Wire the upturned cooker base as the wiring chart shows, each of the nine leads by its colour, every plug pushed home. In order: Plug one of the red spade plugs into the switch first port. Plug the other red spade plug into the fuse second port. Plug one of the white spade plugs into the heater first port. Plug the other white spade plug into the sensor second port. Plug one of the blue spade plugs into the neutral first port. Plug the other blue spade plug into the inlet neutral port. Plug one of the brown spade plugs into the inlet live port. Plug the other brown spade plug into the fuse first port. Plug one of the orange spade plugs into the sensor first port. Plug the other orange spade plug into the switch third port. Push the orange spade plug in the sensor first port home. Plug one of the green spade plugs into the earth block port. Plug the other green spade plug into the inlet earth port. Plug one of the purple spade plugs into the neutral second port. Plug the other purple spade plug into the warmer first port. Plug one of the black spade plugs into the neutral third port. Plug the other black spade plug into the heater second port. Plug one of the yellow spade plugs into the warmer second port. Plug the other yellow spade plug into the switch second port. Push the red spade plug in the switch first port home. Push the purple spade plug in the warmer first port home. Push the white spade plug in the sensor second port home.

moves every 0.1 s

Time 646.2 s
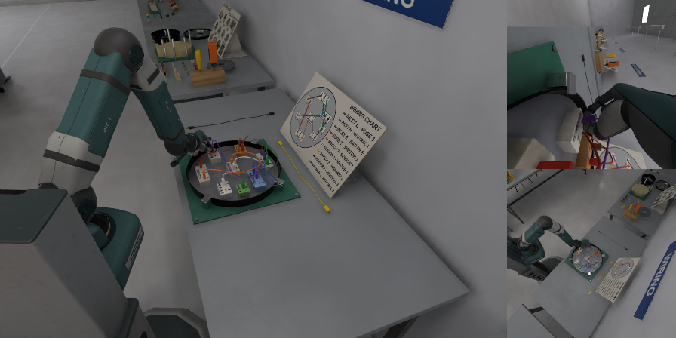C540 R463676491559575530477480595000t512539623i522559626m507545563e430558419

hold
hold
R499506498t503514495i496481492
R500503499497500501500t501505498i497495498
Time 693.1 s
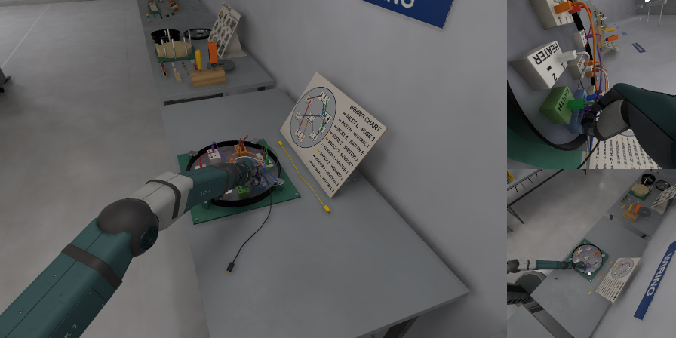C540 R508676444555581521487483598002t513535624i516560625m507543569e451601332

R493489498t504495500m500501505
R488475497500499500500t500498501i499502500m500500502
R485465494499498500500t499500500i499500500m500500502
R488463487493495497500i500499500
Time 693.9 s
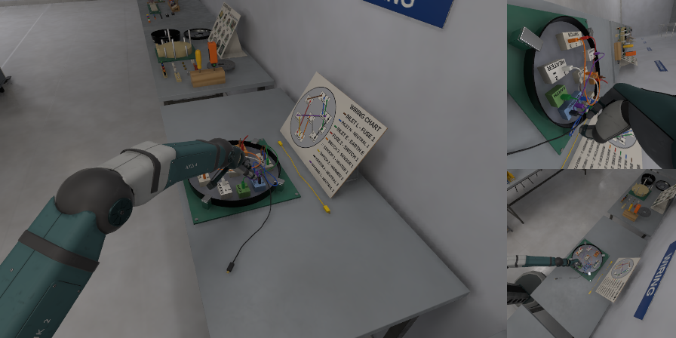C540 R503658431563577511468514594007t515531624i515562625m507543574e447578326

R510496457469476490500
R508496456470474492500
R507496456471472494500
R505496456472471497500
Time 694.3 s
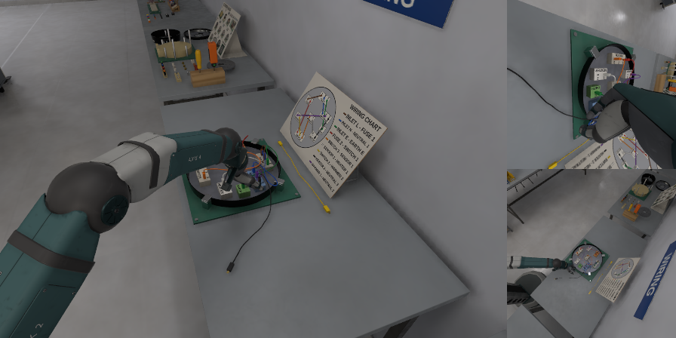C540 R506656413570571504443553563007t515531624i515562625m507543574e449573322

R504496456473470499500
R501495457474469502500
R499495459476469504500
R499496467481474505500
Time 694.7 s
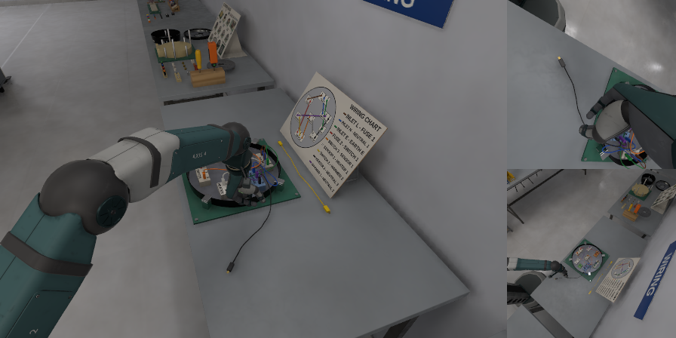C540 R506654396567574509425566511007t515531624i515562625m507543574e450569319

R499498476487482505500
R499499487492490504500
hold
hold
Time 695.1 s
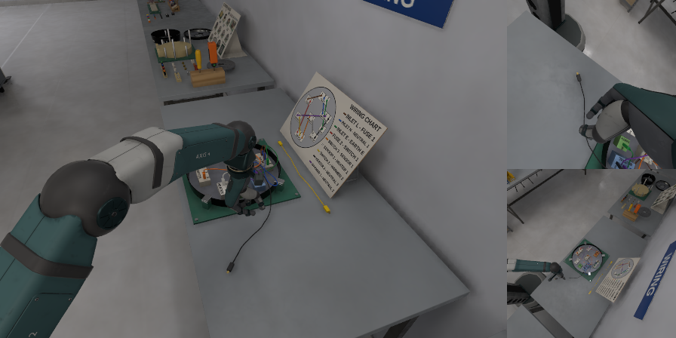C540 R505654390561578511422562490007t515531624i515562625m507543574e451569318

hold
hold
B502500499
B509500496
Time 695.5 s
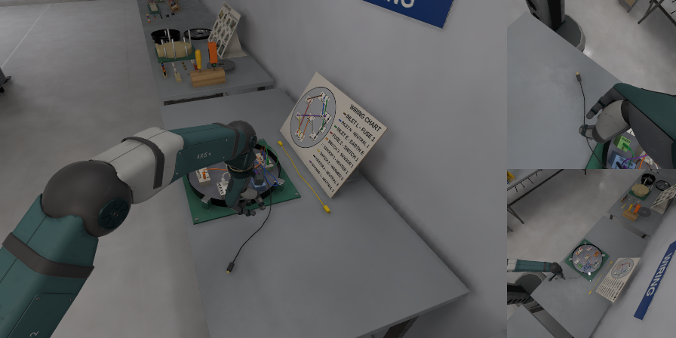C540 R505654390561579511422562490007t515531624i515562625m507543574e451569318

B519500492
B530500488
B539499485
B548499481
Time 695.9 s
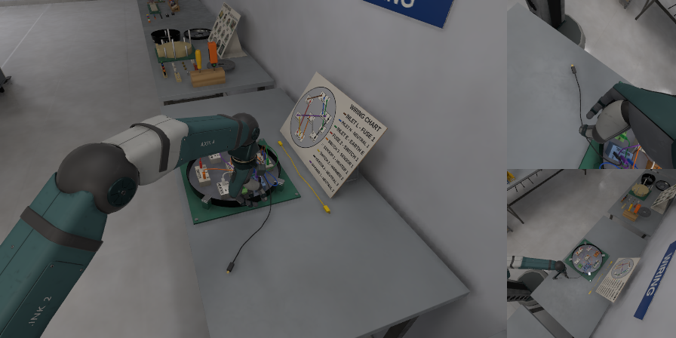C540 R508654400561579509422562493007t515531624i515562625m507543574e451569328

B555499479
R500501500 B562499477
B567498474
R501500500 B570498473
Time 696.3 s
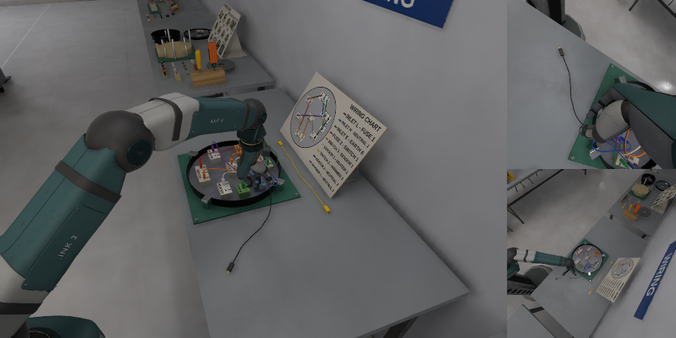C540 R513654418562579504421562499007t515531624i515562625m507543574e451569349

B571498474
B572498474
B571498473
B568498475
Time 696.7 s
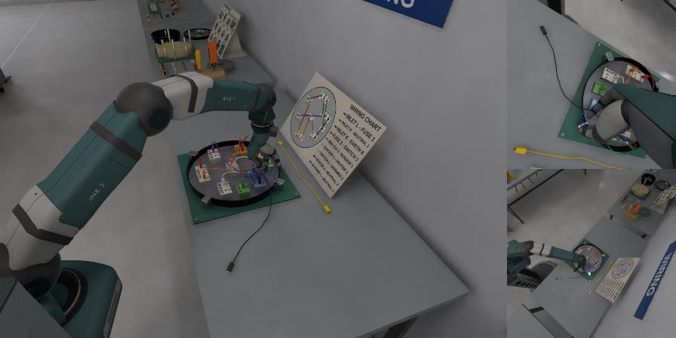C540 R520654439562579499421562504007t515531624i515562625m507543574e453569375

B564499477
B558499479
B551499480
B542499483
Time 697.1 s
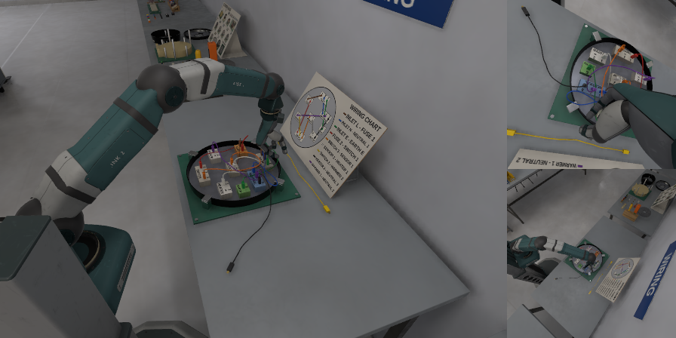C540 R526654455562579496422562509007t515531624i515562625m507543574e456569396

R500499499 B533499488
B523500492
B513500496
hold
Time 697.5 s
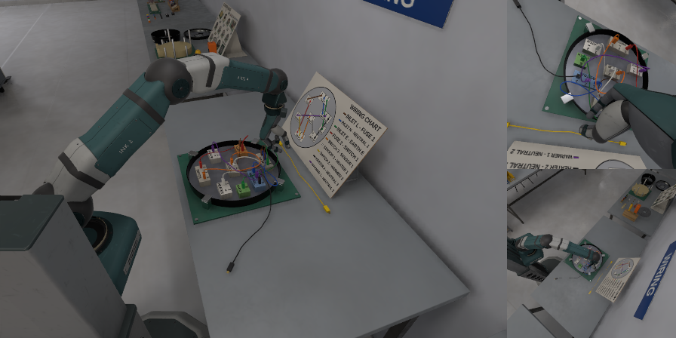C540 R529654461562579494422562511007t515531624i515562625m507543574e458569406

hold
hold
hold
hold
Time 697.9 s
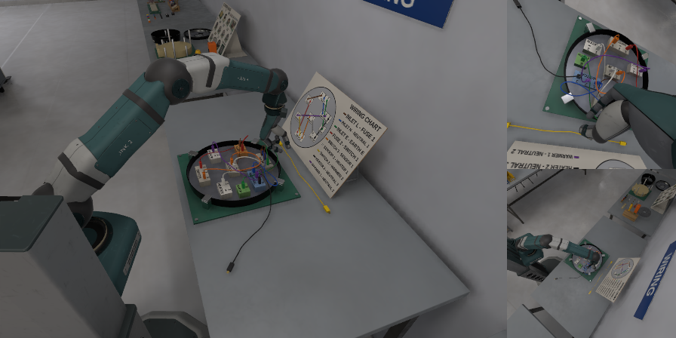C540 R529654461562579494422562511007t515531624i515562625m507543574e458569406

R498502487497503503500t500496500i500504500
R495504472494506507500
R491508456490509511500t500496500i500504500
R487510446487512513500
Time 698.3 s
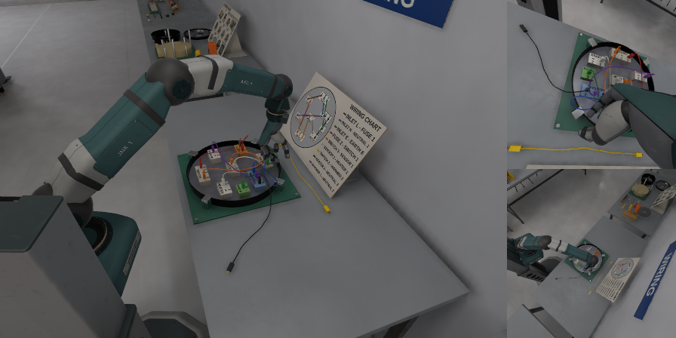C540 R526656447552584481417554513012t515527624i515566625m507543575e459568403

R484512441486514515500
R482512440485514516500
R480514441484514517500
R477515443484515518500
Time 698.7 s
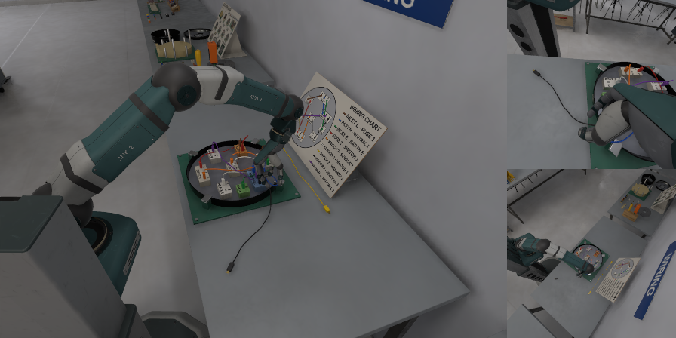C540 R517662422526586456410538520013t515527624i515567625m507543575e464568397

R475516444483515518500
R474517444483515519500
R472518444482515520500
R471520446481516522500
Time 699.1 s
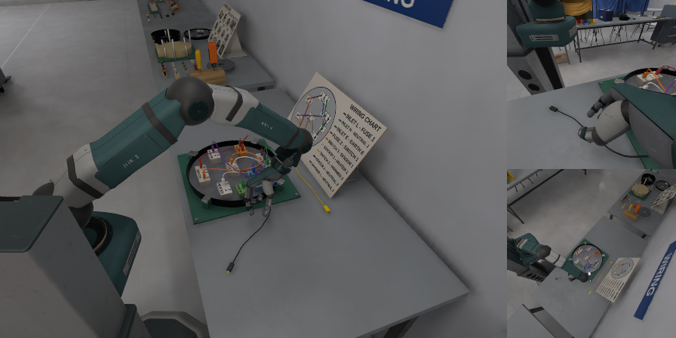C540 R505668398493575434408519533013t515527624i515567625m507543575e471573392

R471522447480516523500
R472525449480516524500
R477528459484513520500
R483531470489509514500
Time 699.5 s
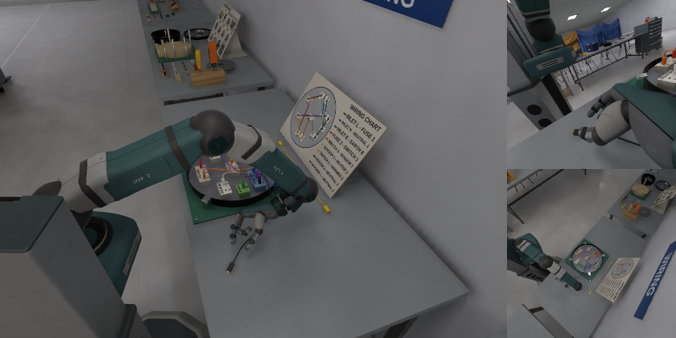C540 R493678378459550424412502548013t515527624i515567625m507543575e481588385

R489528483494505507500
R494521491497503503500
R497511497
hold
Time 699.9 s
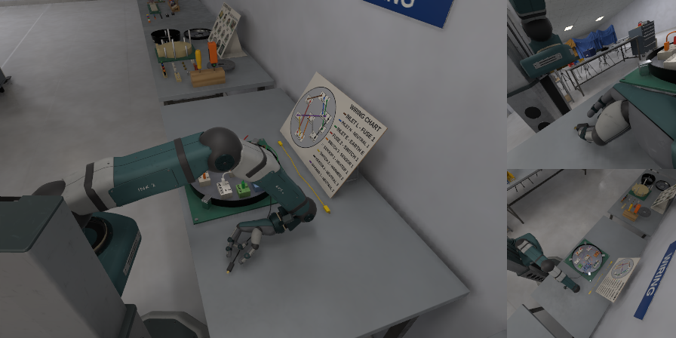C540 R491685375454545424414500552013t515527624i515567625m507543575e485598383

hold
hold
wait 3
R500500501
hold
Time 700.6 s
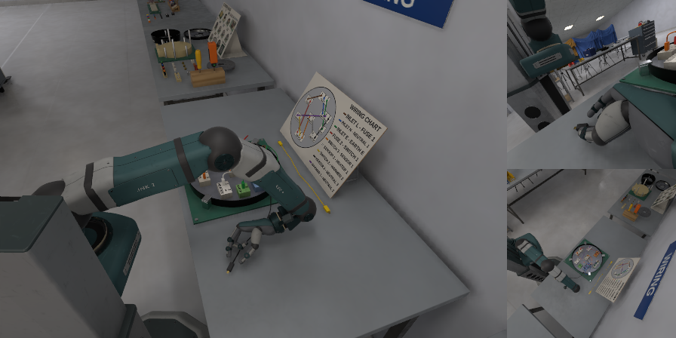C540 R491685375454545423414500552013t515527624i515567625m507543575e485597383

hold
hold
R497502495501501500500t500502500i500498500
R494505490501502500500t501509498i501491498m500500498
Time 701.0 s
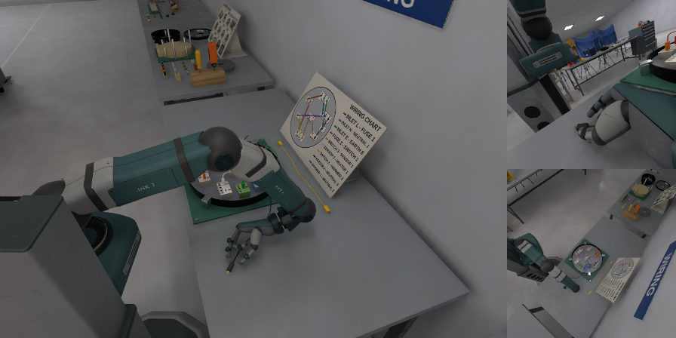C540 R490686374454546424415500552012t515528624i515566625m507543575e485597382

R493508488501503500500t500504499i500497499m500500499
R495509490t501511497i501490497m500500498
R497510495500501500500t500500501i500500501m499500501
R499509498t501506499i501493499m500500498
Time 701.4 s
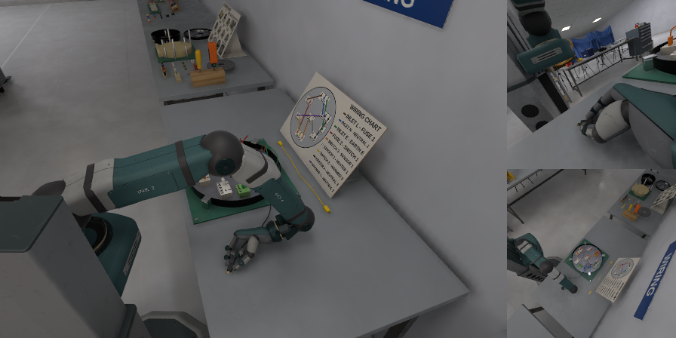C540 R488689371451546426416500554003t517534623i516560624m506543573e486598380

Rt500510497i502489496m500500497
R499504500t498506498i500494498
Rt498505499m500500497
Rt497502500i499497500m500500497
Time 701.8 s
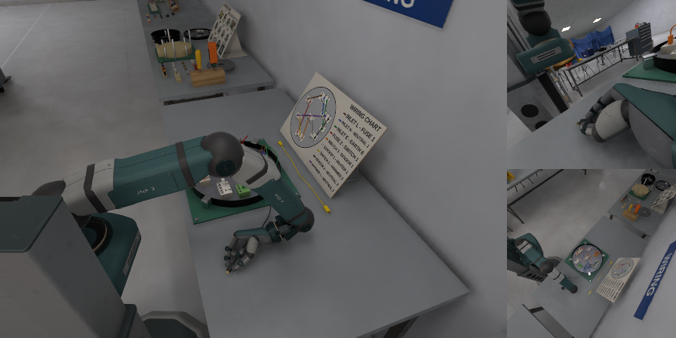C540 R488689371451545425416499554001t518535623i517558624m507543569e486599380

Ri499498500m500500497
Rt497507498i500495499m500500497
R500504499t497509497i500495498m500500497
Ri501493498m500500497
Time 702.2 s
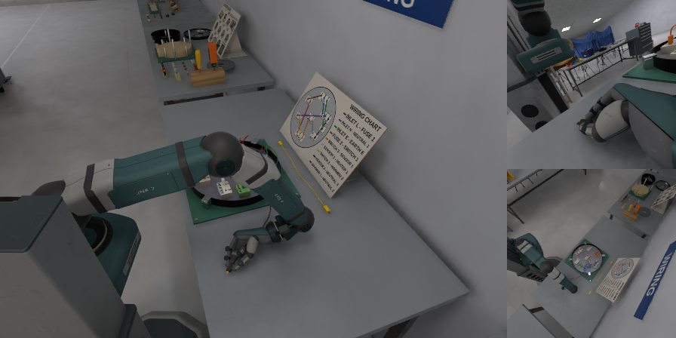C540 R488689371451545425416499554001t518534623i517558624m507543566e486599380

hold
Rm500501498
hold
Rt497510497i500491497
R500503500t497511497i500490497m500501499
R500500500i501490497
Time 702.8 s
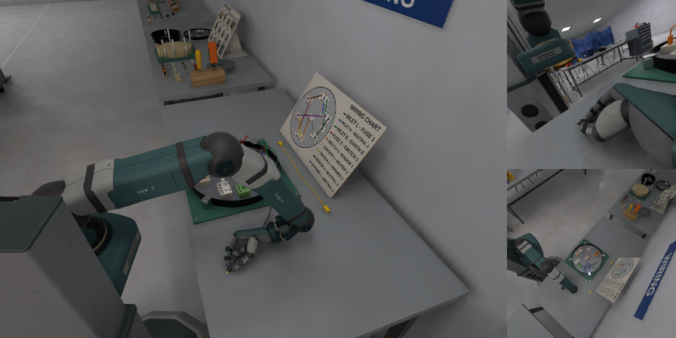C540 R488689371451545425416499555002t517535623i516558624m507545563e486599380

R500494500t498512496
R500486502i502488496
R499475511501496499500t499510497i501490497
R498467523502492499500t500505499i500494498
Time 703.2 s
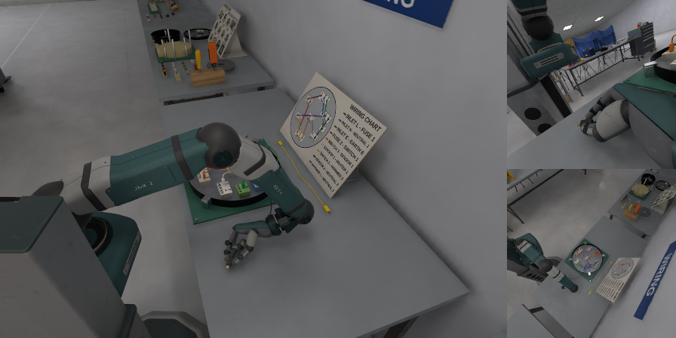C540 R488682373454547424414500551001t514535623i516559625m507545563e484594381

R495464539503487499500t501504499i501495498
R492465549504483498500m500500501
R487470554504481498500i501496499
R484474555504481499500t501507498i500494498
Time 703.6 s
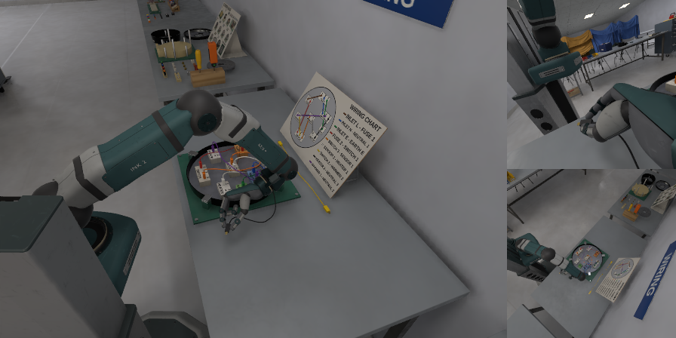C540 R485669394475552418404500529002t515535624i516559625m507545563e474582395

R480478555505480499500t501508498i500493498
R476481555505480499500t501509497i501491497
R472483553505480500500t502511497i502490497m500500499
R469486551505480500500t502512496i502488496
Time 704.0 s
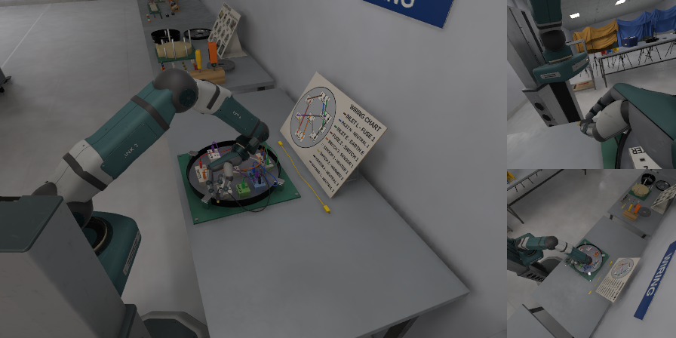C540 R475661417500558419400500500001t515535624i516558625m507545563e459577410

R465490549505480500500
R461495547505480501500t502513496i502487496
R458500545505480501500
R457505542505481501500
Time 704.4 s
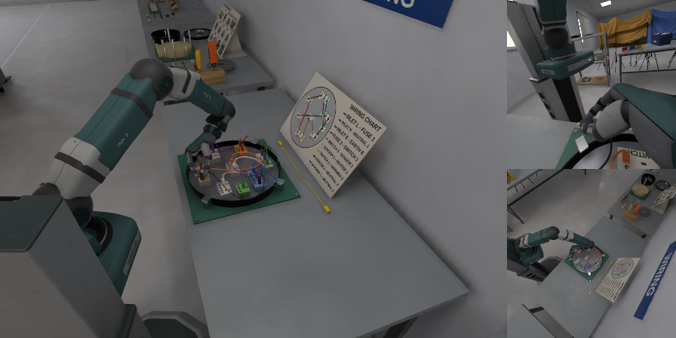C540 R459660437522564426404500472001t515535624i516558625m507545562e443575421

R460513534504483501500
R466522527503486501500
R479530515502492501500
R492534506
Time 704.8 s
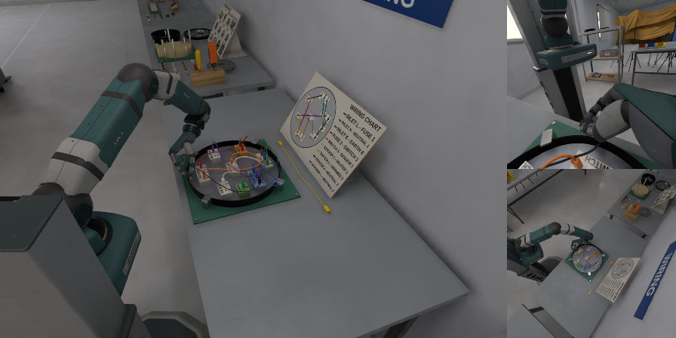C540 R447670447533566433410500456001t515535624i516558625m507545562e431581430

R500528500501499501500
R501519500t502508497i501492497
R501509500501500500500t501505499i500496499
Rm500500501
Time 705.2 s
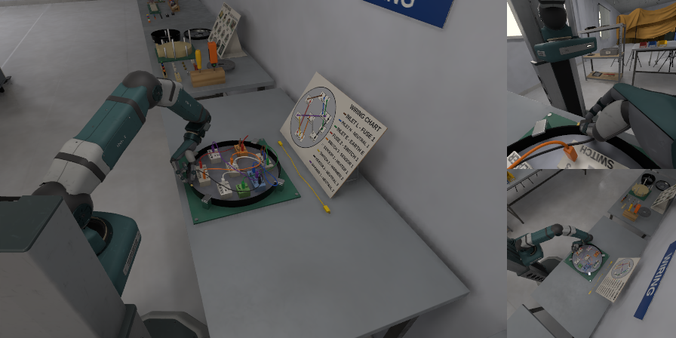C540 R447677447533567434410500456002t515535624i516559625m507545562e432587432

hold
Ri501493498m500500502
Ri501494498
R500502499501501498500t500504499i501495499m500499502
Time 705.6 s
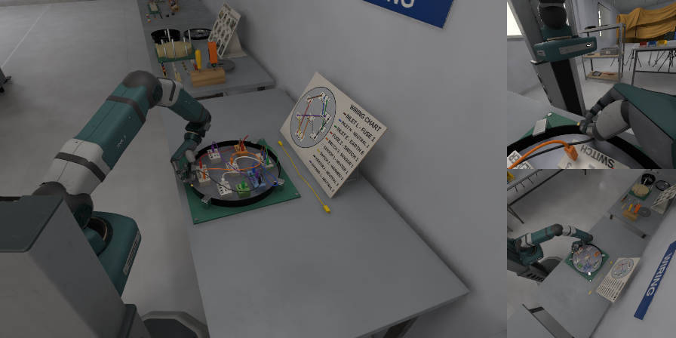C540 R447677447533567434410501456002t515535624i516559625m507545564e432587432

R500505499502502496500t500503499i500496499m500499502
R500506500m500499503
R500505500
R500505500
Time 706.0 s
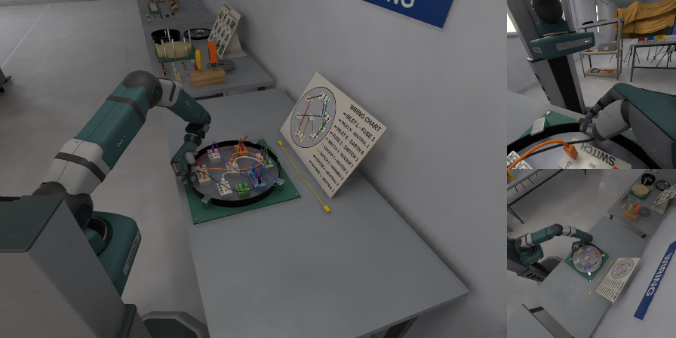C540 R447678447534567434410504458002t516535624i516559626m507544567e432587432

R500505500
R500504500
hold
hold
Rm500500501
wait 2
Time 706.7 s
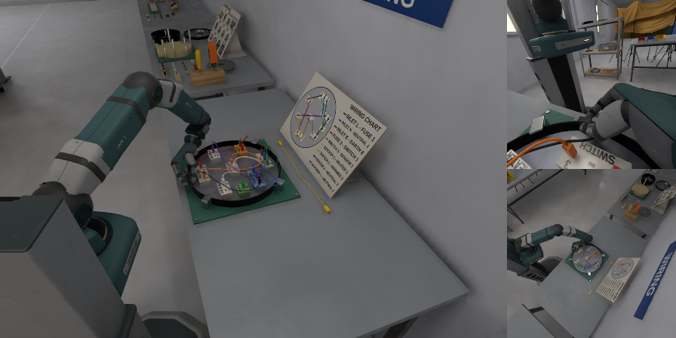C540 R447680447534567434410504458002t516534624i516559626m507544568e432587432

R500494500t500507498i501493498
R500485500t500512497i502488496m500500499
R501471499t500512496m500500497
R502462499500501500500t500508498i501492497
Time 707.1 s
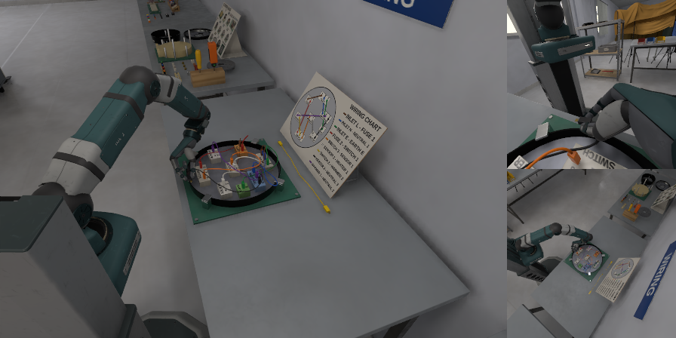C540 R447671447534567435410504458001t515535624i516558625m507544566e432583431

R508460500500502499500t500506498i501494498
R513464500502504498500m500501498
R519475500508508492500t500507498i501492498
R521485500514512486500t501506498i501494498
